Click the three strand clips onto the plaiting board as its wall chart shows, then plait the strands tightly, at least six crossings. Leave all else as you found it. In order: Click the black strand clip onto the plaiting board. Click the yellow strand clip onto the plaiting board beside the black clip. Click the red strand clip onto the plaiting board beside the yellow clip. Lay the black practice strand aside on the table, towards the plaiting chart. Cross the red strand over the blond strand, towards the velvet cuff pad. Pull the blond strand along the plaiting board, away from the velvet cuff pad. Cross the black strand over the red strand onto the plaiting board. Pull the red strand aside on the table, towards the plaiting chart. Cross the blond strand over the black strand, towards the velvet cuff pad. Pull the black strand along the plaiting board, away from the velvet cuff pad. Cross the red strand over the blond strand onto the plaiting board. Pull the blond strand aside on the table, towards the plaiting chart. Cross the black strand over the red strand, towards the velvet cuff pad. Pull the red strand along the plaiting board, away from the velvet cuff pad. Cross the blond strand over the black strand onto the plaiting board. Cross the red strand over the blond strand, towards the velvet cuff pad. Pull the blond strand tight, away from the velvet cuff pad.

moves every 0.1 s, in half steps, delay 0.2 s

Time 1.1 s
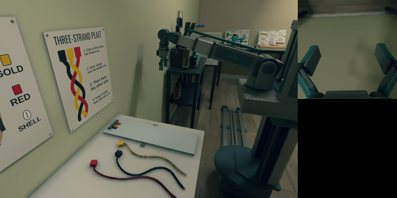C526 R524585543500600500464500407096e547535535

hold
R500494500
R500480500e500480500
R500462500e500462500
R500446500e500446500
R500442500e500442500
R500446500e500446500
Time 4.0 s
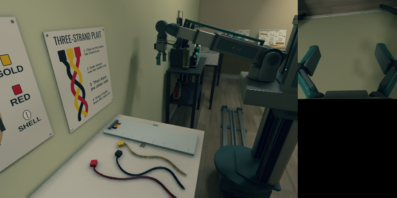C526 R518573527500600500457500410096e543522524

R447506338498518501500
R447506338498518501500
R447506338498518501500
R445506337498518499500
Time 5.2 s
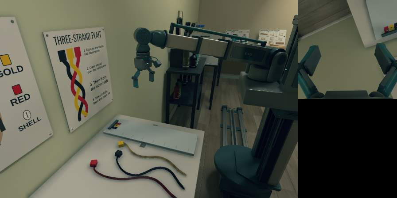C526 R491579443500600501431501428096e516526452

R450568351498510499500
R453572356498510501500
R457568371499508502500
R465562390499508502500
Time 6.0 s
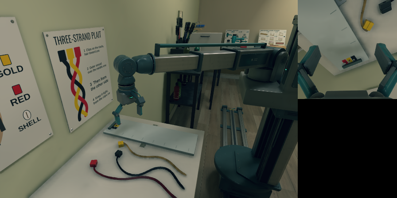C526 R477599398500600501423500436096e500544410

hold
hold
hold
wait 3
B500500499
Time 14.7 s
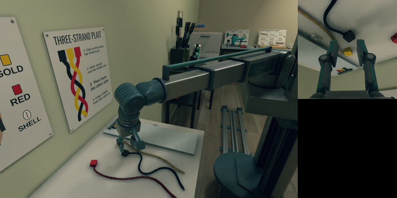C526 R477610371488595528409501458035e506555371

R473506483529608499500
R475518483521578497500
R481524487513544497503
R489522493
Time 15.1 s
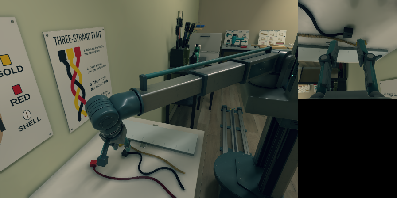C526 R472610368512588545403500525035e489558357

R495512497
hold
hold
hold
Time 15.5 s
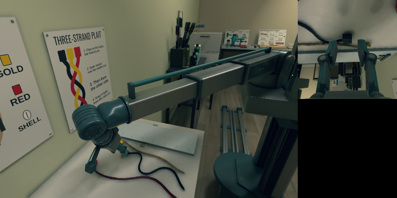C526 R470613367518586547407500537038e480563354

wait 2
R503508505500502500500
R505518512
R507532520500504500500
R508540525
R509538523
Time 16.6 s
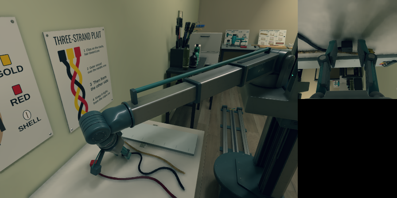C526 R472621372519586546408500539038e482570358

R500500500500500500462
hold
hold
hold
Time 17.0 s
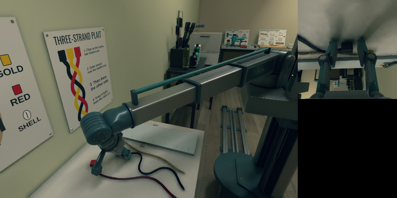C526 R472621372519586546408500539034e482571359

hold
hold
hold
hold
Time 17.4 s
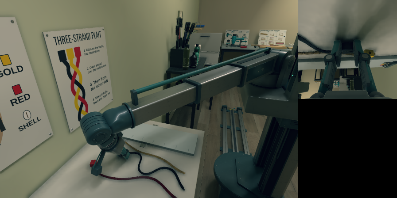C526 R472621372519586546408500539021e482571359

R502488501
R504472499
R514442495496500501500
R523412491491500502500
R543380484484500506500
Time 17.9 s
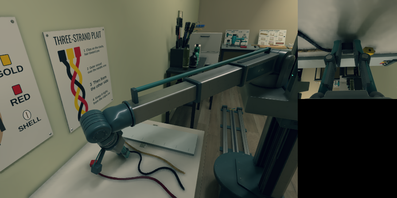C526 R472619372519587546408500539021e482569359

R563360479475500510500
R581346474467500514500
R590342472463500515500
R592340470461500517500
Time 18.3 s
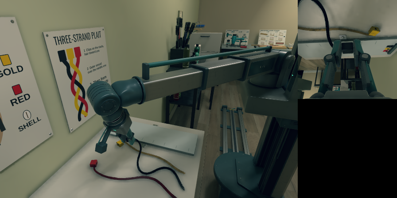C526 R480598369515592537408500539021e490551361

R594340471461500515500
R593338468461500515500
R593338468461500515500
R593340468461500517500
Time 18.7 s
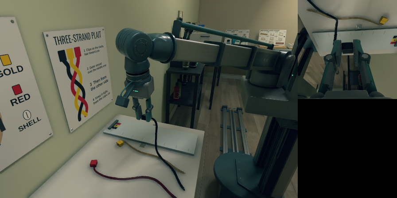C526 R494574365507598517408500538021e510523369

R595342469459500516500
R604356467452498518500
R610382465447498521500
R598444472449500520500
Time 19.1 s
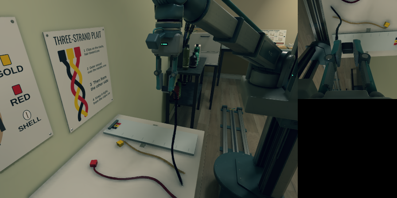C526 R513542359496599491408500538021e531498377

R575508482457500516500
R531564500468500510500
R490594522477500509500
R450602551472500511500
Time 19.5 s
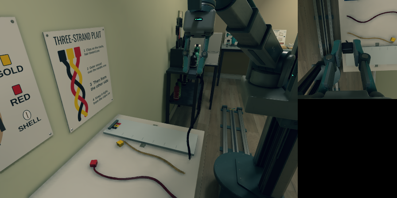C526 R529534354486592463407500538021e553491388

R420602578465500516500
R403598597456500519500
R395594603453500521500
R394594605453500521500
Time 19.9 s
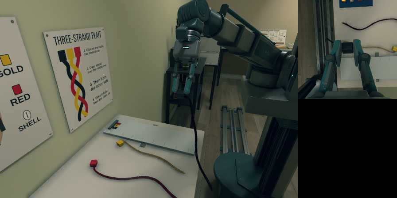C526 R520551363480583447407501537021e553510402

R392594606456500519500
R392596606462500517500
R393594602467502514500
R394596599474502512500
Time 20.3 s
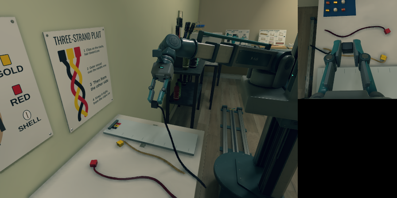C526 R502568381472562427407501536021e542533427

R396596597481502510500
R397596595488500505500
R395596593495500503500
R396596591
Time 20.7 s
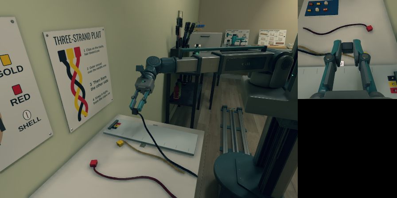C526 R485582396468549419407500536021e528555446

R399596587
R412590576
R428582562
R453566539
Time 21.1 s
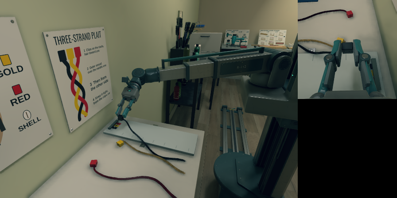C526 R465601413468546417407500536021e510570460

R472548522
R488528507
R495512503
hold
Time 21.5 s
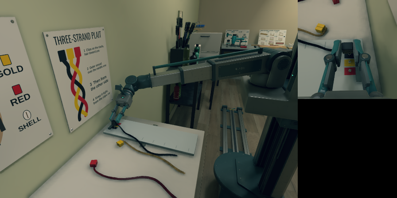C526 R457612420468547418407500536021e500581467

hold
hold
R499500502504500499500
R499502504509500496500
R499504502
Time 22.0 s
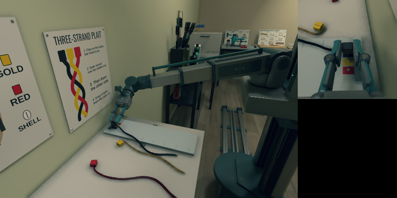C526 R456613420468547418407500536021e499582467

R500506500
R500508500
R500510500
hold
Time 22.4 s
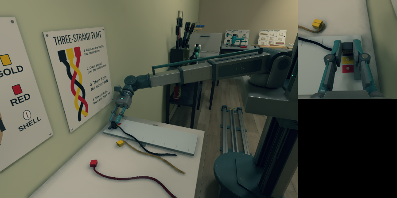C526 R456613420469551420407500536021e499581467

R501504502
R499502502
R498500501
R497500497
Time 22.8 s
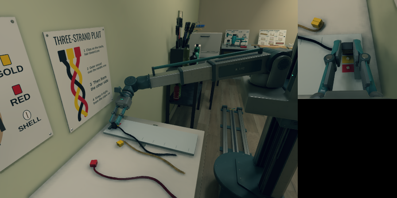C526 R456615420469551420407500536021e499582467

R499500496
hold
R502502499
R502504501
R500506500
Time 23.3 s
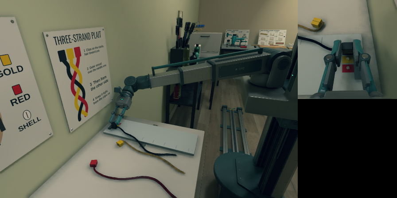C526 R456615420469551420407500536021e499582467

R498508501
R498510499
R500508500
hold
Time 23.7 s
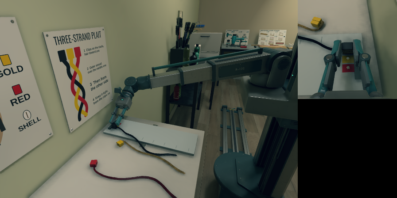C526 R456615420469551420407500536021e499583467

hold
R500510500
R500514500
R498518499
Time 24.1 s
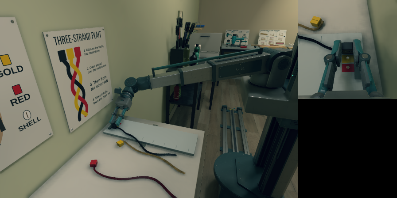C526 R456616420468550420407500536021e499583467

R498520499
hold
hold
R499514498
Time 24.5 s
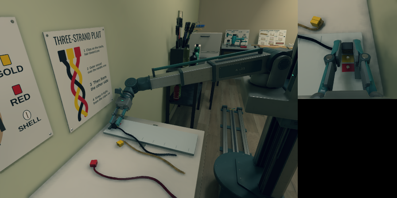C526 R457616420468549419407500537021e499584467

R499508498
R499502498
R498498499
R498496499
hold
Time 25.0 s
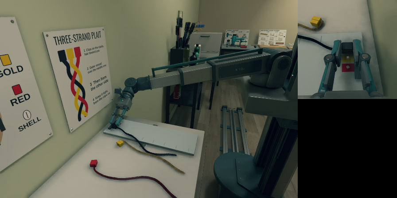C526 R456616420469550419407500536021e499584467

hold
R498496499500500500512
hold
hold
hold
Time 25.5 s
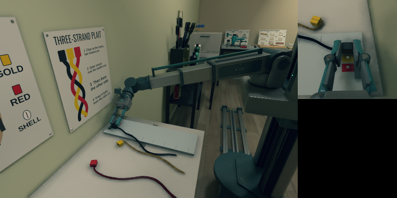C526 R456616420469551420407500536021e499583467

hold
hold
R503494503
R506486510
R513464514
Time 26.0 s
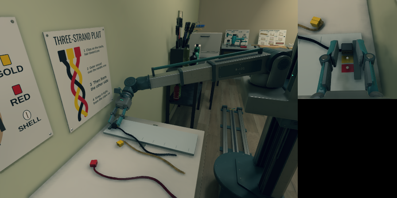C526 R456616420469551420407500536033e499583467

R525438515
R538420495509492498500
R552416468520476495500
R553440437539454492496
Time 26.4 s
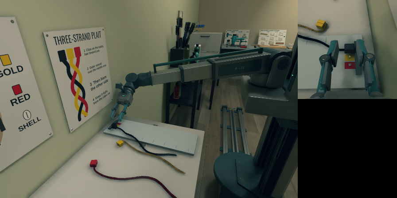C526 R459608422469551420407500536033e501578468

R548480419558434490500
R539512413572420494493
R535530412580412502500
R533532413581408513500
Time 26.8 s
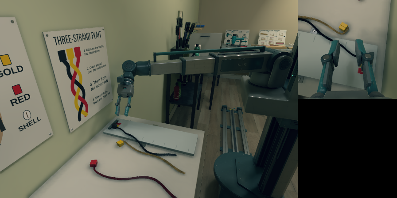C526 R468600412492571430400498509027e499561458

R531532413579408523500
R526536416573414529495
R522544423561422534500
R518550440546440530500
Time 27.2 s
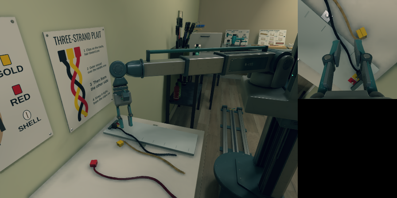C526 R474605397512595472410498456024e490552425

R511546466526462519500
R504534485
hold
R501508498499500502500
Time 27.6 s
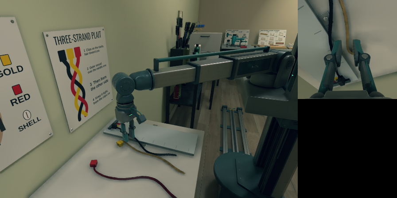C526 R477613388501600500430500428020e499556399

R500502500
hold
hold
hold
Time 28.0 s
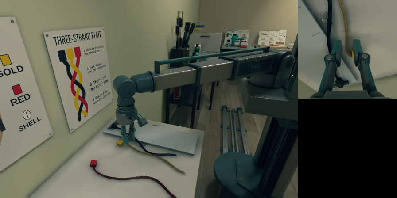C526 R477615388500600500431500428020e500558398

R500514500
R500530500500502500500
R500542500500504500500
R500542500
R500530500
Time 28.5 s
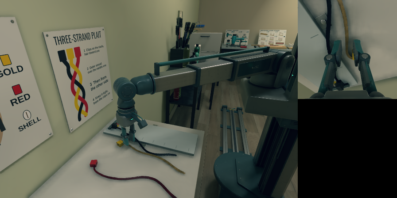C526 R477618388500600500430500428021e500560398

hold
hold
R500502500500500500480
hold
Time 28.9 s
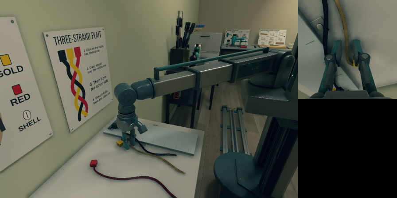C526 R477622388500600500430500429020e500564398

hold
R500502500
hold
hold
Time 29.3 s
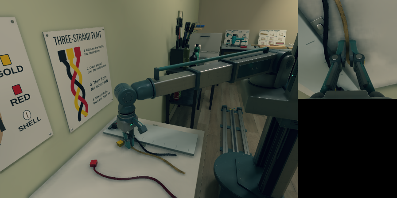C526 R477622388500600500430500429005e500565398

R501500498
R506492491
R516482479500498500500
R534472455500494500500
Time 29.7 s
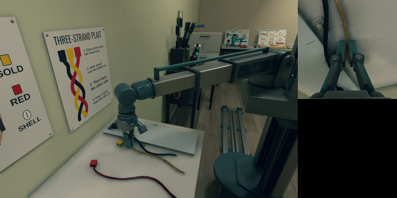C526 R477622388500600500430500429005e500565398

R551470433500492500500
R561486417500492500500
R561506415500492500500
R549522430
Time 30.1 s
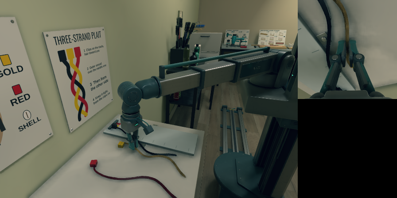C526 R483618380500600500432500427005e504561393

R535526451
R519518474
hold
hold
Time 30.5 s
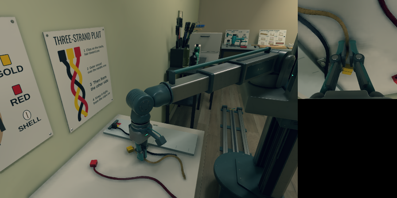C526 R491621368499600500434500425005e512563382

hold
R509500504500490500500
R522498510500480500500
R542496515500464500500
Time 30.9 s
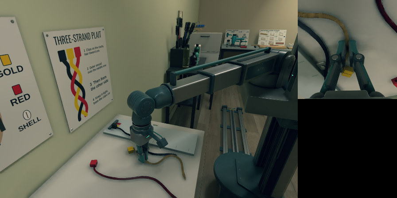C526 R492622368500600500434500425005e513564381

R555494520500454500500
R553494520500454500500
R544494515501462498500
R525496508501478498500
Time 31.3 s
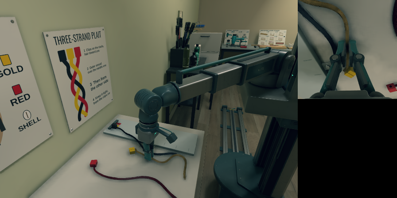C526 R499621370499600500452500413005e519563383

hold
hold
hold
R500500500500500500513
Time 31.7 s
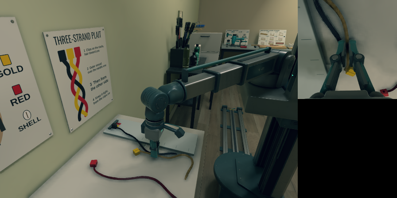C526 R503620372500600500463500407005e524563385

hold
hold
hold
hold
hold
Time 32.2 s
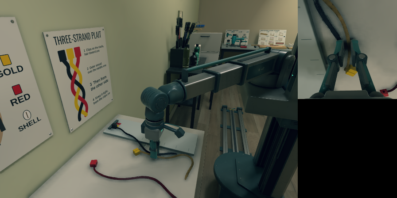C526 R503620372500600500463500407018e524563385

R500498500
R500488500
R498476499501502502504
R490458497505514512500
R478446496512528524512
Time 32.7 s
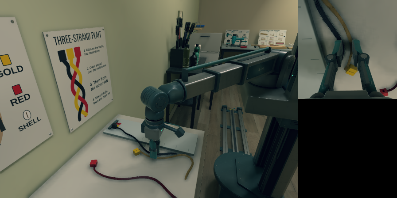C526 R503619372500600500463500407018e524562385

R462448494523550539500
R450460493534568550512
R445480490542574552500
R447494490544570546500
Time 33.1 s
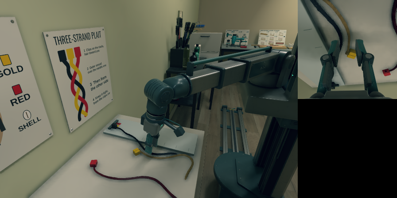C526 R499611372486598510446501416032e527556382

R459510491531548531500
R474520495519526515500
R488518499
hold
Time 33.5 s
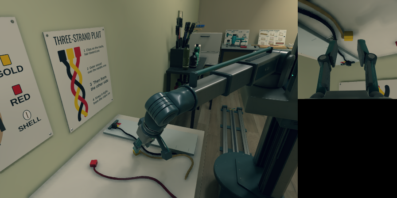C526 R491611370472588539419500441037e527559364

hold
hold
hold
R497508503
R496518507
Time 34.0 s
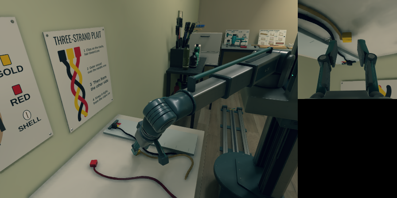C526 R490612370472587541418500443037e525562362

R492532514500498500500
R489540518
R489538520
R490530516
